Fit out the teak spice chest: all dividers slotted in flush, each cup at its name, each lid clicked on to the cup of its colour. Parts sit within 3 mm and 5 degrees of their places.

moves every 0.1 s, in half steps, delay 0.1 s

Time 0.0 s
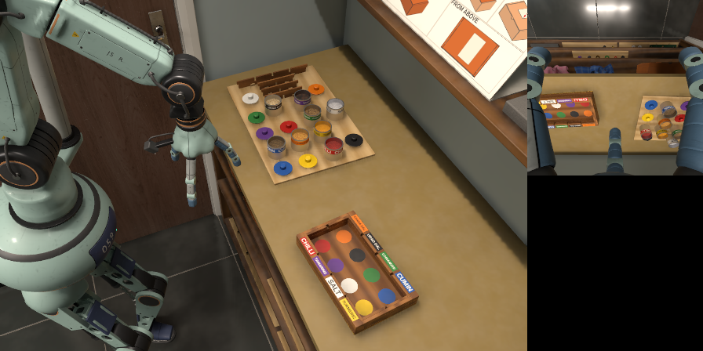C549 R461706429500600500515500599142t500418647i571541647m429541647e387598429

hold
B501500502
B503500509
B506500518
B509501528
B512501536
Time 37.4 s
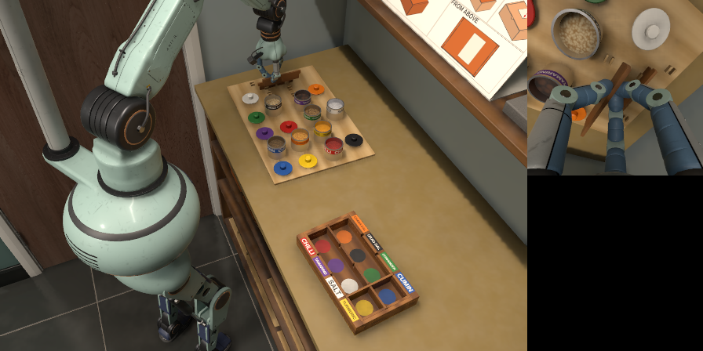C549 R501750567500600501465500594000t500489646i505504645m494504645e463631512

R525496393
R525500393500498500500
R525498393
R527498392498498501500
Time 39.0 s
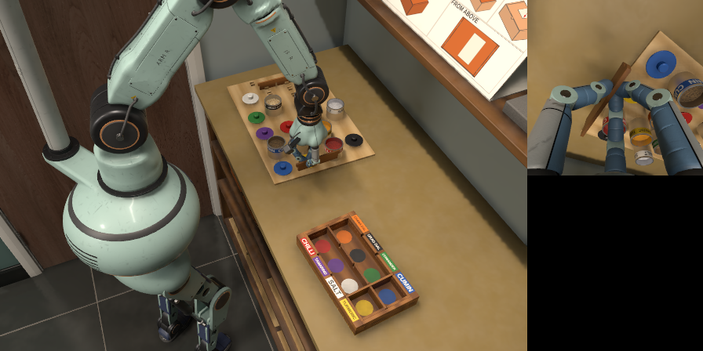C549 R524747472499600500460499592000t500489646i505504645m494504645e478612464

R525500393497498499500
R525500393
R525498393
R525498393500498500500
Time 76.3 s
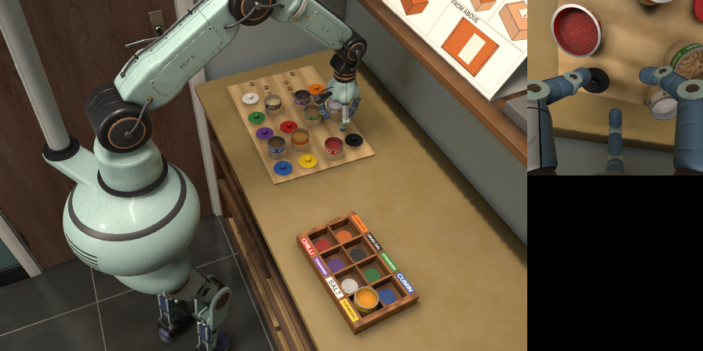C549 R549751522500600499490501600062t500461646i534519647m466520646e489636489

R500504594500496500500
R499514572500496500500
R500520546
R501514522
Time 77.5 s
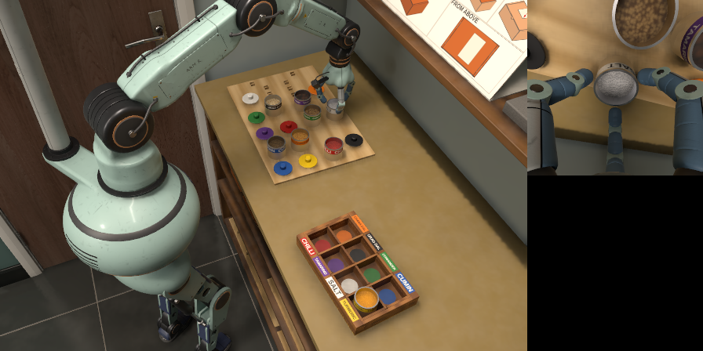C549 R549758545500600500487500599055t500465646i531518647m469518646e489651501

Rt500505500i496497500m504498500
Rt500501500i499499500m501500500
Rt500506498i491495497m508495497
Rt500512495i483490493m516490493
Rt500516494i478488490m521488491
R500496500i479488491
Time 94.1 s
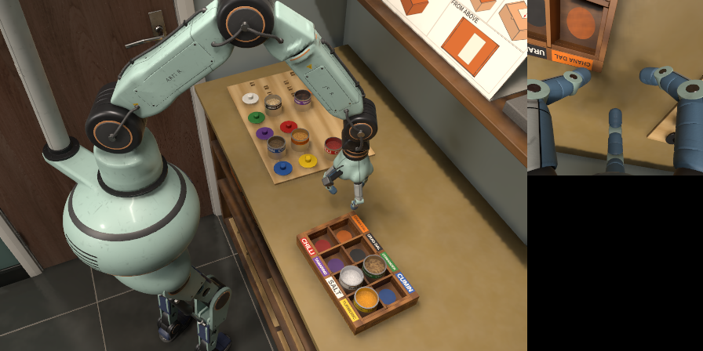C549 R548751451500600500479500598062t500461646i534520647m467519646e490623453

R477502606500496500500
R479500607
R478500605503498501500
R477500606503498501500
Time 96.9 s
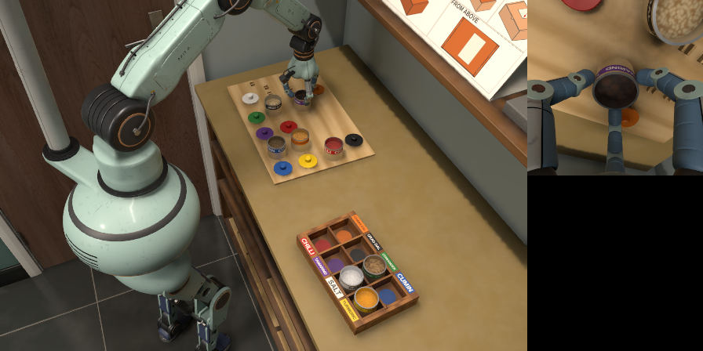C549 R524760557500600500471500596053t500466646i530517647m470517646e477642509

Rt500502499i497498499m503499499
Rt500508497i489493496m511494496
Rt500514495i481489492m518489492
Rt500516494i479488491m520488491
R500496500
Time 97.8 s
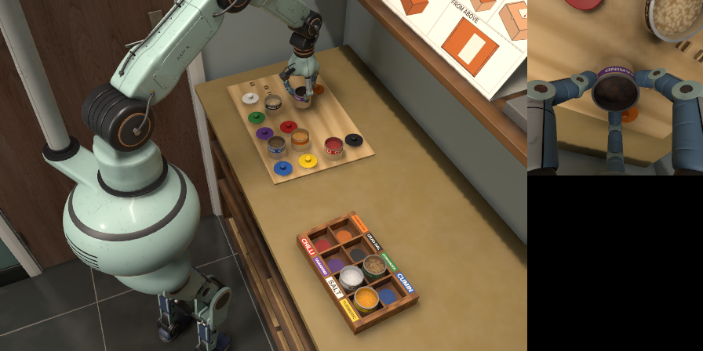C549 R524755557500600500471500596048t500469646i528516646m472516646e476639508

R507452427501510502500
R509472405500512500500
R508488394498512501500
R508496394498512501500
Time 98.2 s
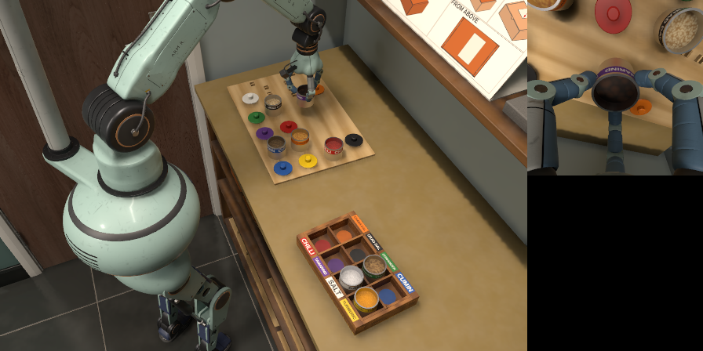C549 R526745542500600502479498598048t500469646i528516646m472516646e475627498

R510498393498512501500
R511498395498512501500
R509498391498512501500
R509498391500512500500
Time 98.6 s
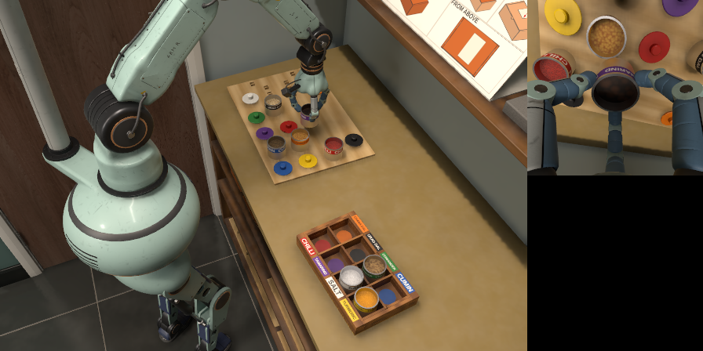C549 R528745518500600501488499599048t500469646i528516646m472516646e476620487

R510498393500514500500
R509498396498514501500
R510498393497512499500
R509500396497512499500
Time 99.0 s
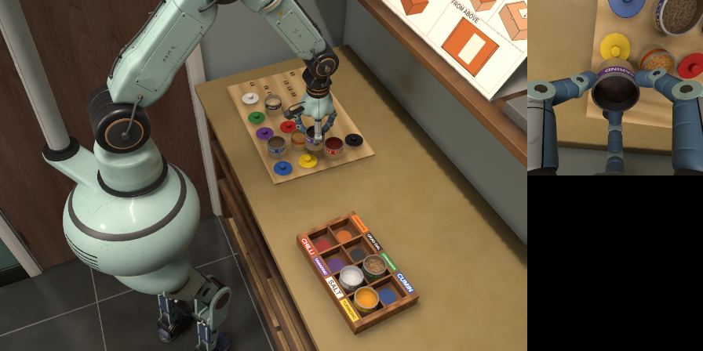C549 R530744494500600502498498600048t500469646i528516646m472516646e478615475

R508498394498512501500
R510498393498512501500
R510498393498512501500
R508500394498512501500
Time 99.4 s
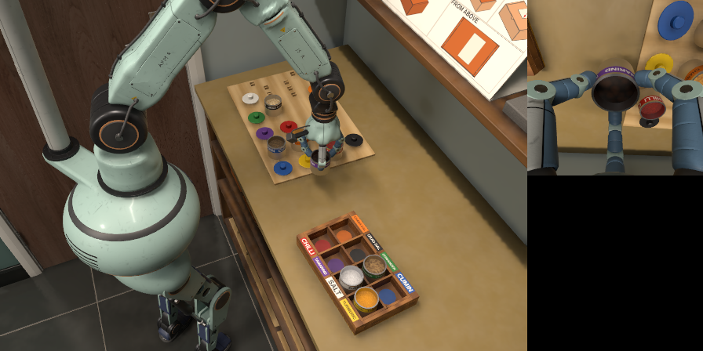C549 R532744471500600501507499600048t500469646i528516646m472516646e480613463

R508498394499512498500
R510498393499512498500
R509498391498512501500
R510500393498512501500
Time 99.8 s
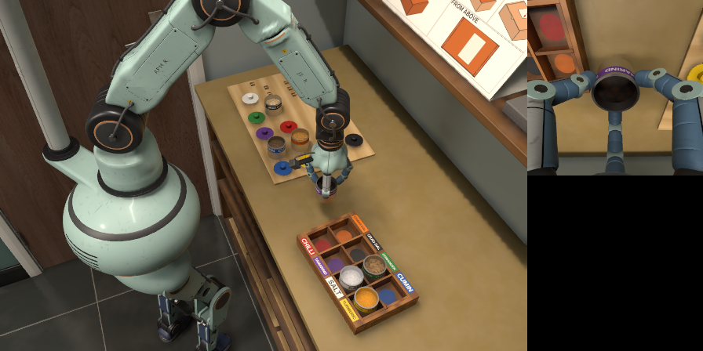C549 R534744447501600501516499599048t500469646i528516646m472516646e481613451

R509500396498512501500
R509500396498514501500
R509504396498514501500
R508510403498512501500
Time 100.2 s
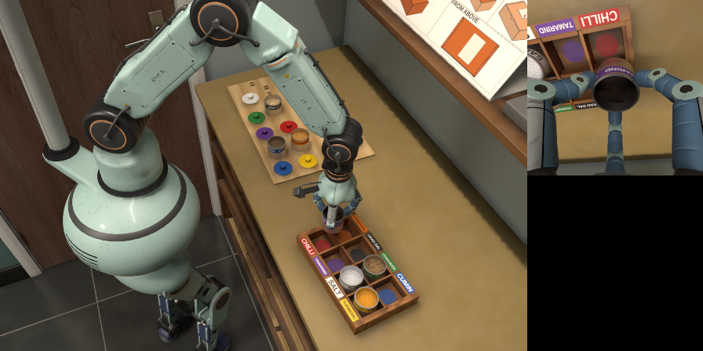C549 R536744424500600501525499597048t500469646i528516646m472516646e483615438

R506522430499508498500
R504530459499506498500
R502520484
R501506497
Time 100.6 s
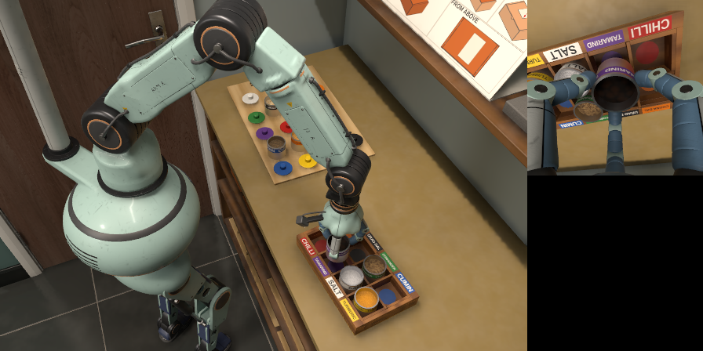C549 R538749408500600501532499595048t500469646i528516646m472516646e486620429

hold
hold
R498508501498500501500
R499516503497500503500
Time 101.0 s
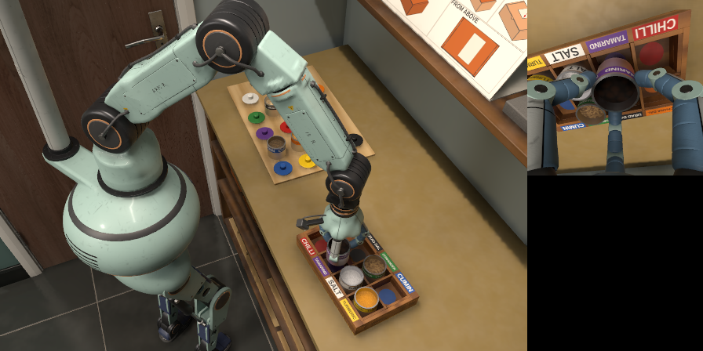C549 R538749407500600500533499595048t500469646i528516646m472516646e486621429

R499524503
R500530500
R500532500
R500528500
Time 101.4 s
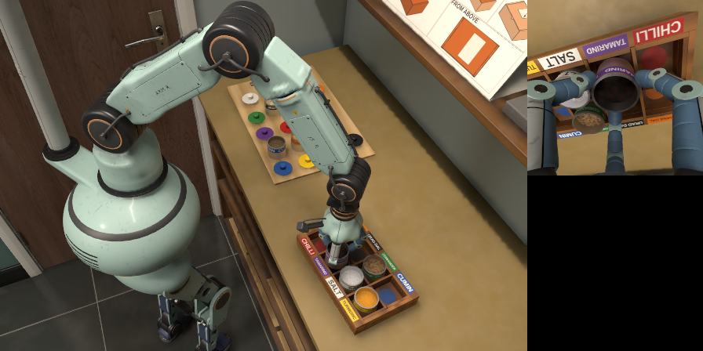C549 R537754407499600499532501595048t500469646i528516646m472516646e489624429

R500520500
R500512500
Rm519488493
hold
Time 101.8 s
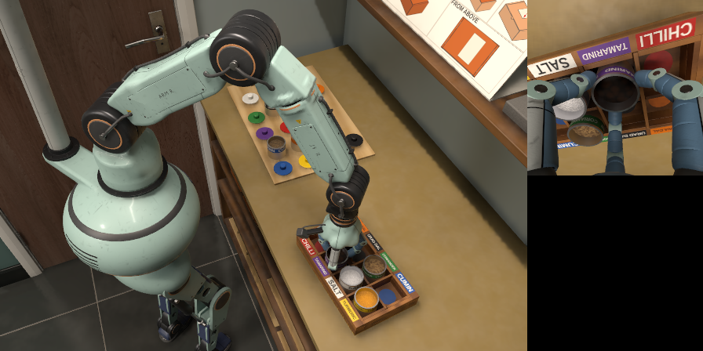C549 R537759407499600499532501595048t500469646i528516646m472516646e491627428

hold
Rt500512496i484492494m514491494
R500498500t500504499i494497499m505497499
Rt500499500i501500500m499500500
Rt500497500i503501500m498501500
Rt500496500i504502500m497502500
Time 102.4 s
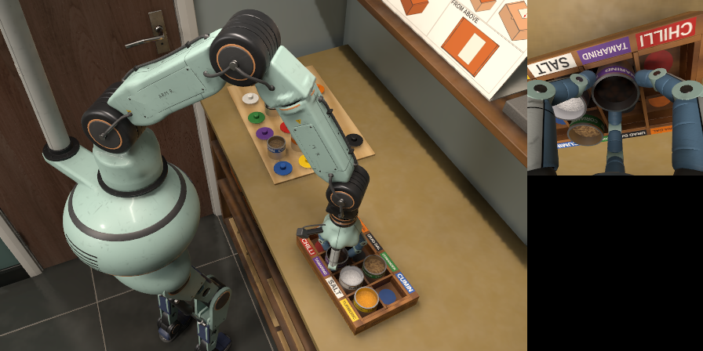C549 R537759407499600499533501595050t500467646i529517646m471516646e491627428

hold
Rt500498500
R500496500t500498500m498501500
R499480503t500498500i501501500m498501500
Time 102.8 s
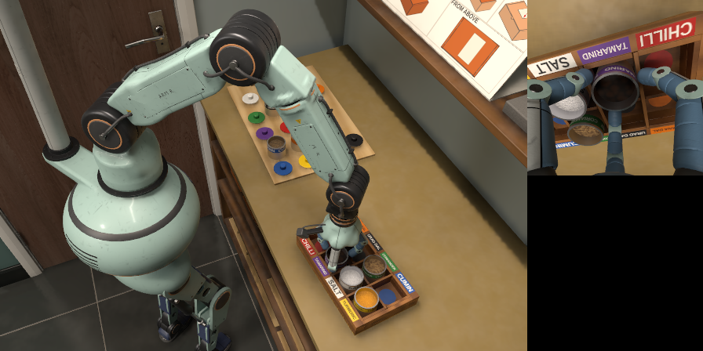C549 R538759407499600499533501595057t500463646i532518646m469518646e491627428

R500466511500498500500
R502464540500496500500
R505472572502494499500
R508484593502494499500
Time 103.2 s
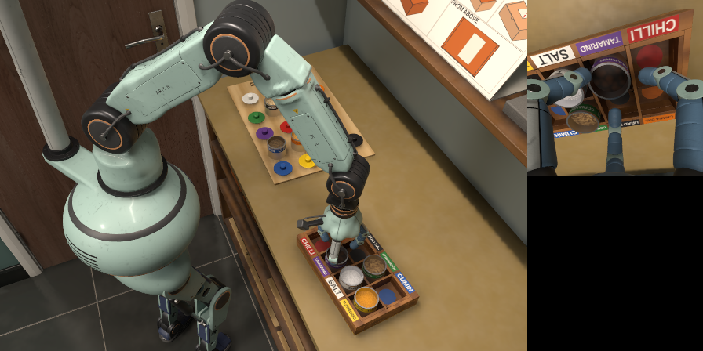C549 R538753411499600499531501595060t500462646i533519646m467519646e488623431

R507496602500494500500
R508500603500492500500
R506500604500492500500
R506500604502494499500
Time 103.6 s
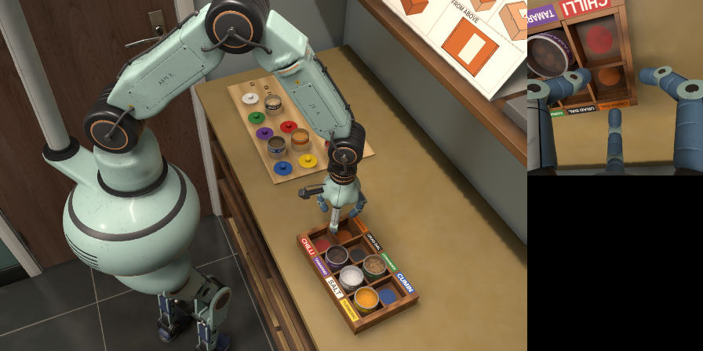C549 R539751433500600499526501597061t500462646i533519646m467519646e488620443

R508500603502494499500
R509500605503492501500
R508500603503492501500
R508500603502494499500
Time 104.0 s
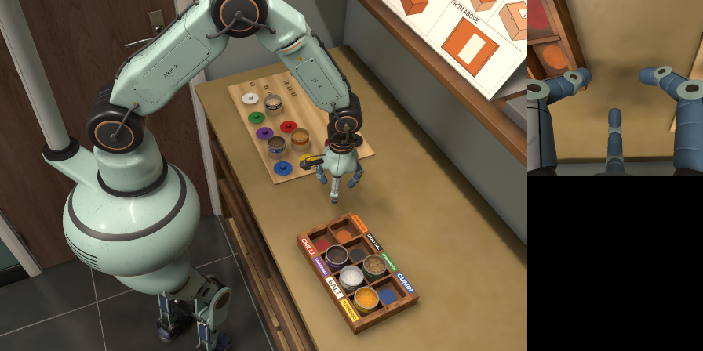C549 R541751456499600499521501598061t500462646i533519646m467519646e488620456

R506500604502494499500
R506502604500492500500
R508502603500492500500
R509500601502494499500
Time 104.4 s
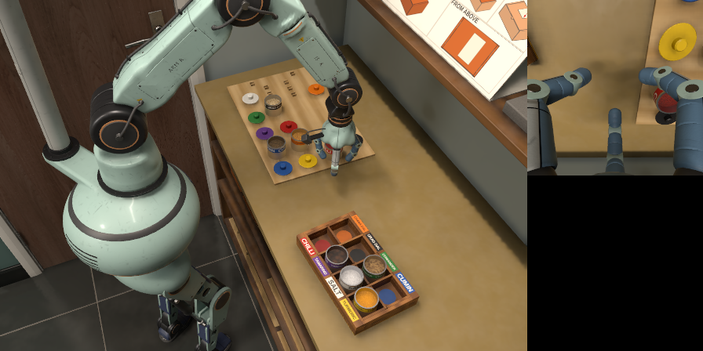C549 R542751479500600499516501599061t500462646i533519646m467519646e488623468

R506502593502494499500
R504512570502494499500
R504520544
R503514521
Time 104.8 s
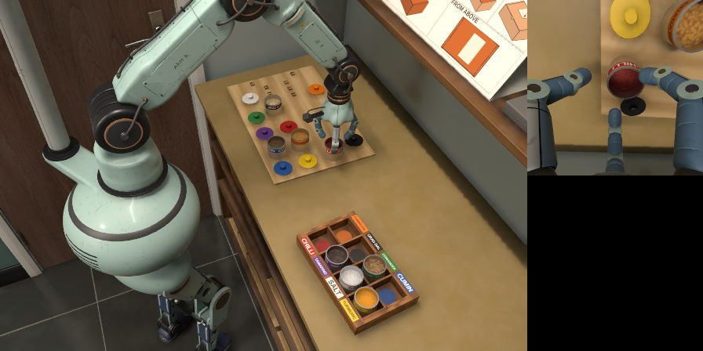C549 R544752499500600499511501599061t500462646i533519646m467519646e488627479

hold
hold
hold
hold
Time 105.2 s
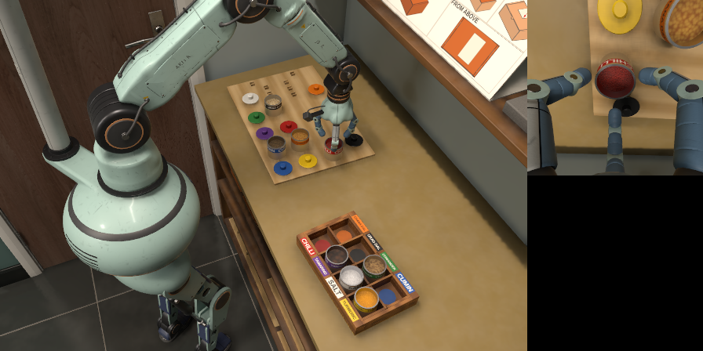C549 R544754502500600500511500599061t500462646i533519646m467519646e488629480

hold
R502516499500498500500
R503528501t500504500i496498500m504498500
R503530501500498500500
R500524500t500504500i496498500m504498500
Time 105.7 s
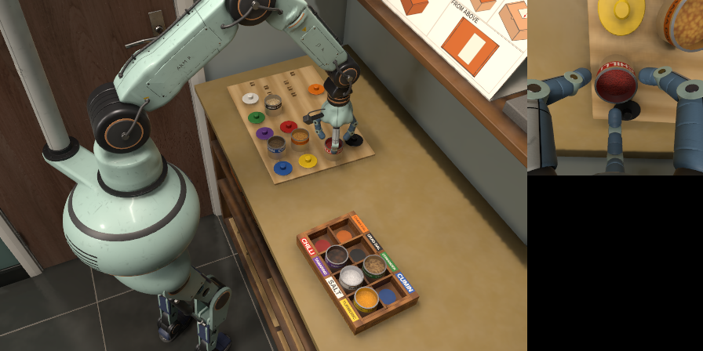C549 R544757502500600500510500600059t500462646i533519646m467519646e490631481

Rt500504500i496498500m504498500
R500502500t500504500i496498500m504498500
Rt500500501i499499500m501500500
Rt500506498i491495497m508495497
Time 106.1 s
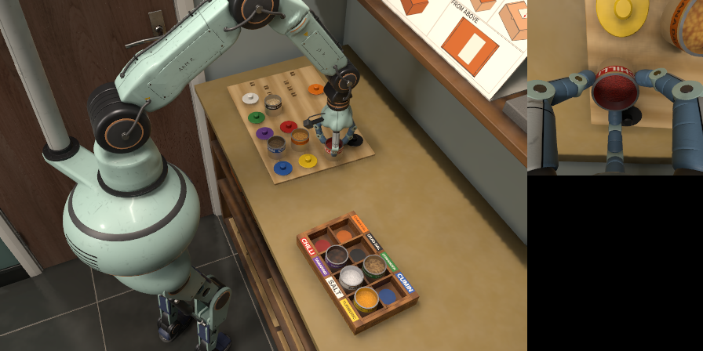C549 R544760502500600500509500600051t500466647i529517647m471517647e491633481

Rt500512496i484490494m516491494
Rt500516494i479488491m521488491
R499498498
R499482492500502500500
R497466479500504500500
R491464449500506500500
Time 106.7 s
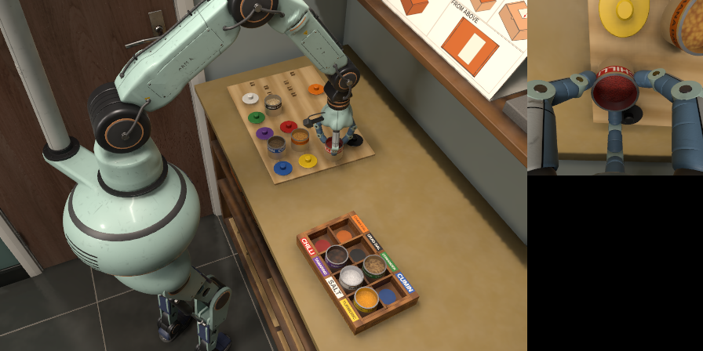C549 R544758500500600500510500599048t500468646i528516646m472516646e490632480

R485474421500506500500
R484482404500508500500
R484486402500508500500
R484488402500508500500
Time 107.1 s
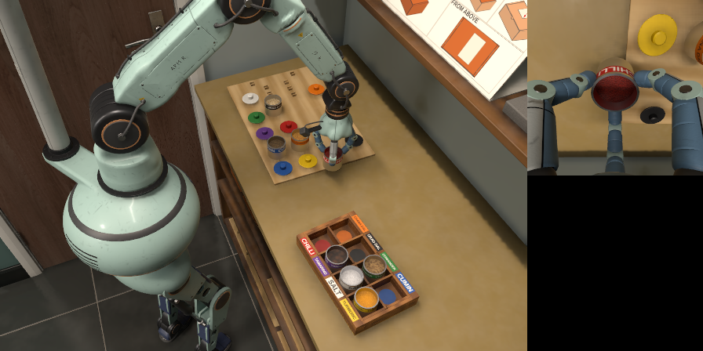C549 R541753483500600501516499599048t500468646i528516646m472516646e488624472

R484490402498508501500
R483490401498508501500
R484490402498508501500
R482490403498508501500
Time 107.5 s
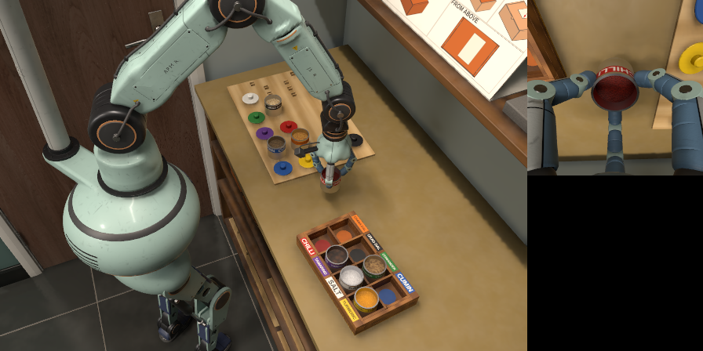C549 R538750461501600500522499598048t500468646i528516646m472516646e486619460

R484490402500508500500
R484490402500508500500
R484490402498508501500
R483492407498508501500
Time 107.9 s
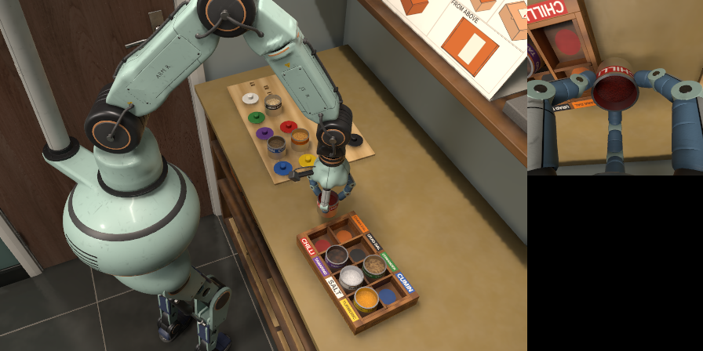C549 R534748439500600501528499596048t500468646i528516646m472516646e484616448

R486494412498508501500
R489504435498506501500
R493514459500504500500
R496512482
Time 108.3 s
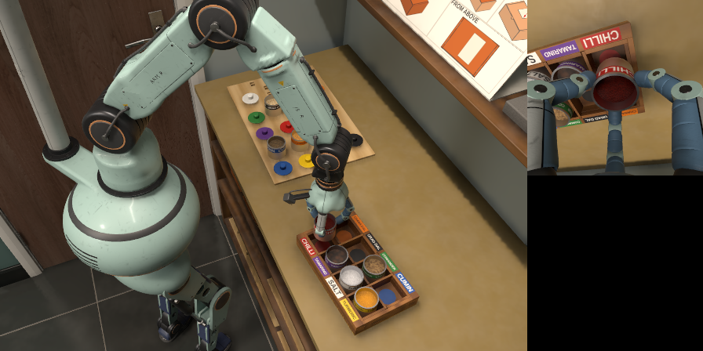C549 R531748423500600501532499595048t500468646i528516646m472516646e482615438

R500504496498500501500
R500500500
hold
R500502500
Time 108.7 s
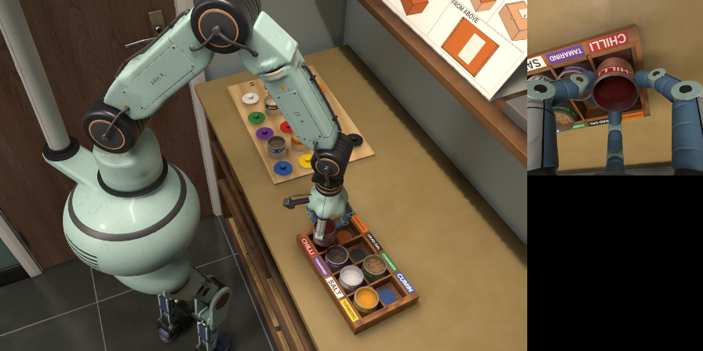C549 R531749421500600500533500595048t500468646i528516646m472516646e483616437

R499508503
R499514503501500502500
R499524503
R500530500
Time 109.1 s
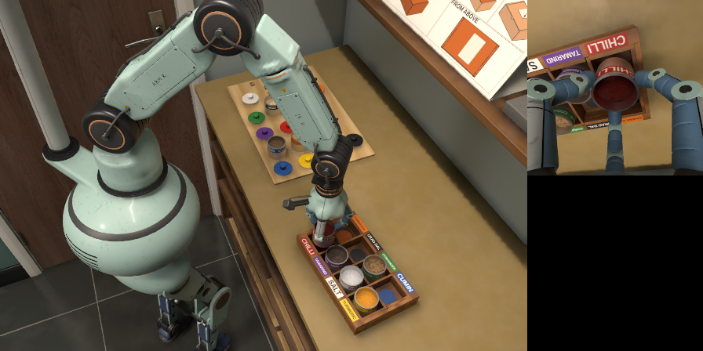C549 R531752422499600500533500595048t500468646i528516646m472516646e484617437

R500532500
R500528500
R498520501
R500512500
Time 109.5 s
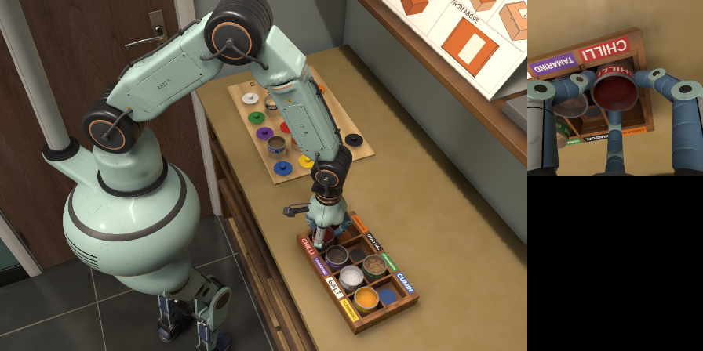C549 R531758422499600500533500594048t500468646i528516646m472516646e488622436

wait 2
R500500500t500511496i485491494m515492495
R500498500t500504499i495497499m505497499
Rt500499500i501501500m499500500
Rt500497500i503502500m497501500
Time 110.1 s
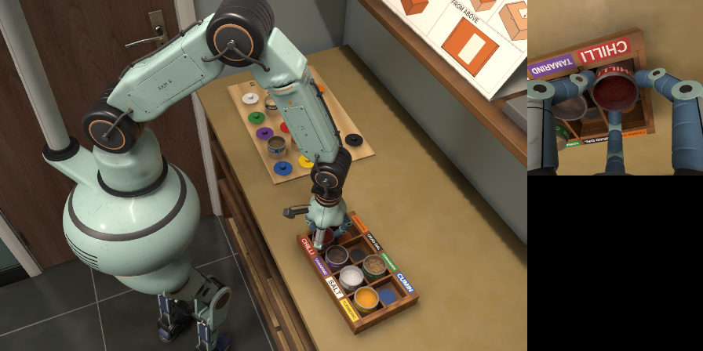C549 R531759422499600500533500594049t500467646i529516646m472516646e489622436

Rt500496500i504502500m496502500
hold
Rt500498500i502502500m498502500
R500498500t500498500i502501500m498501500
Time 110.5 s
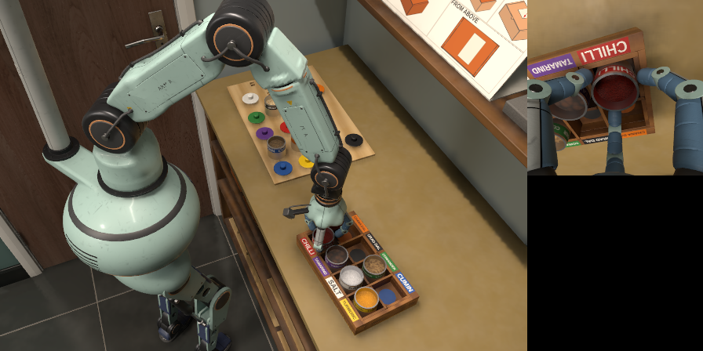C549 R531759422499600500533500594057t500463646i532518646m468518646e489622436

R499480503
R497462512500496500500m499501500
R491462543500490500500
R483474575500488500500
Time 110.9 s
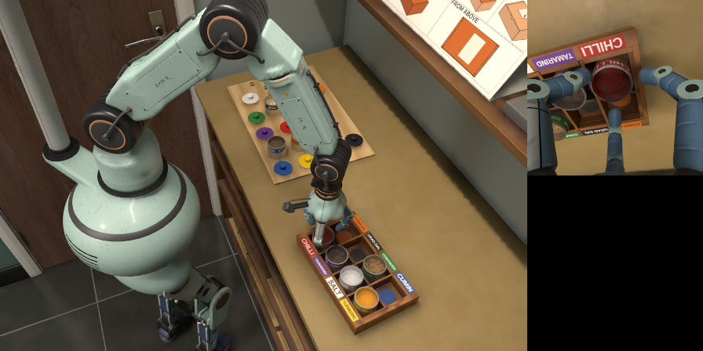C549 R530754424499600500531500595061t500462646i534519646m467519646e486619437

R478486595500486500500
R477494602500484500500
R478498604500484500500
R476500604501484502500
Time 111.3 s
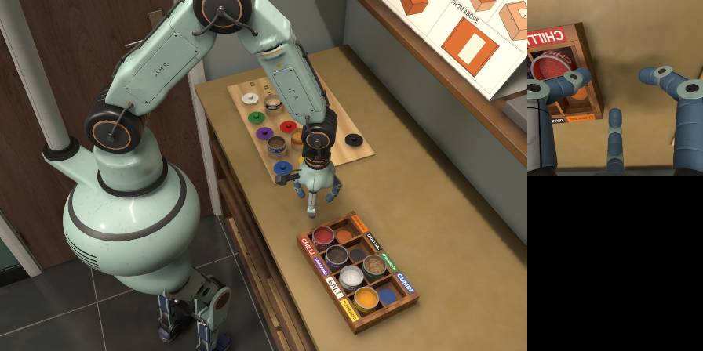C549 R525751445500600499520501598061t500462646i534519646m467519646e482614449

R477500606503482501500
R477500606502482499500
R475500607502484499500
R476500604502484499500
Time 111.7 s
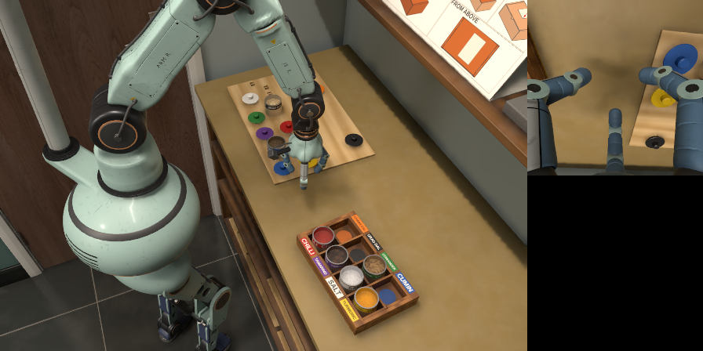C549 R520751468500600499507501600061t500462646i534519646m467519646e479613462

R477500606503484501500
R477500606501484502500
R476500604500484500500
R477500602502484499500
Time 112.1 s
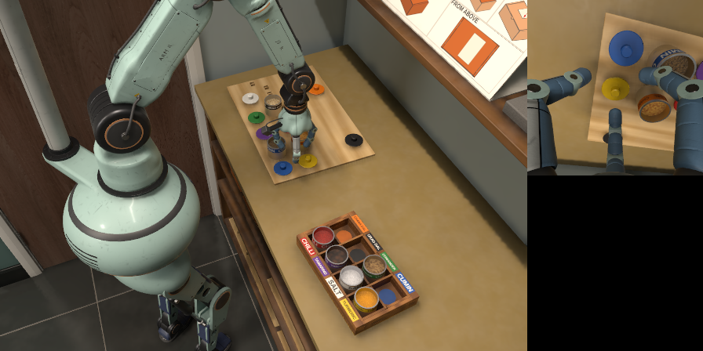C549 R514751491499600499494501600061t500462646i534519646m467519646e475613475

R478500604503484501500
R476500604503482501500
R476500604502482499500
R477500606502484499500
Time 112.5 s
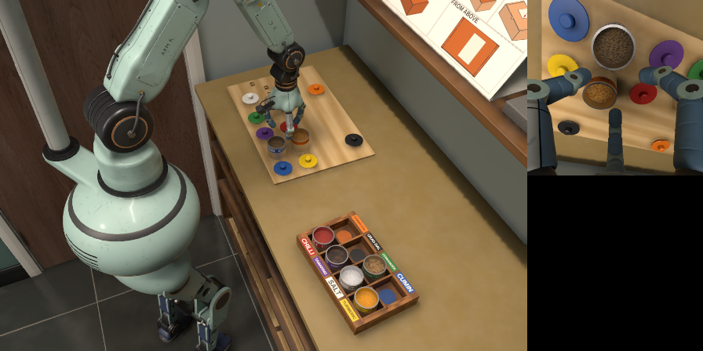C549 R509751515500600500481500598061t500462646i534519646m467519646e471615487

R476500604501484502500
R476500604501484502500
R478502604502484499500
R479502597502484499500
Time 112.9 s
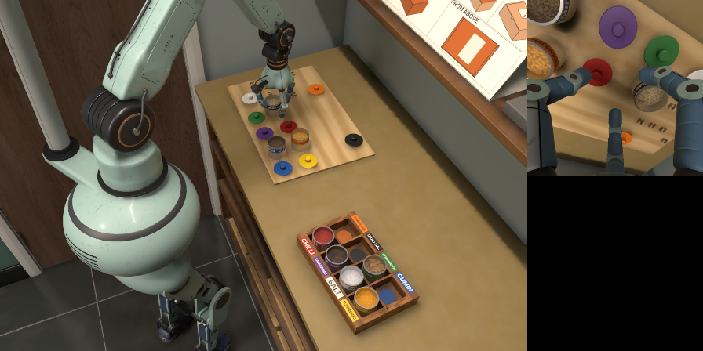C549 R504751538500600499470501595061t500462646i534519646m467519646e467620498

R482512573502488499500
R489520544502492499500
R496514521
hold
